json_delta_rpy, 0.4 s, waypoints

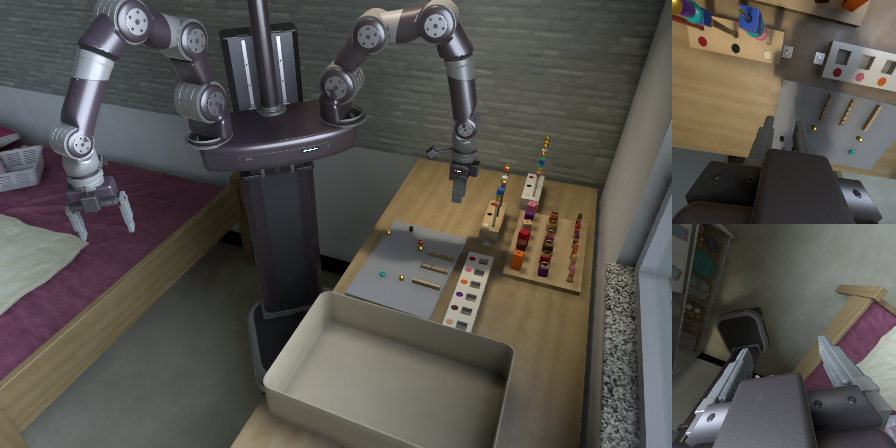R 309 -446 301, 0 0 -100, 0 -100 0, 94. L 247 478 163, -1 1 -100, 77 -64 -1, 29. Base. Camera 1321 -139 951, -79 18 -59, 26 97 -4

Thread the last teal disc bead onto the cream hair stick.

{"right": {"position": {"x": 0.1, "y": -0.5, "z": -0.2}, "rotation": {"roll": 0.1, "pitch": -0.1, "yaw": 0.0}}, "left": {"position": {"x": 49.4, "y": -135.9, "z": -42.3}, "rotation": {"roll": -0.3, "pitch": -0.2, "yaw": 0.0}}}
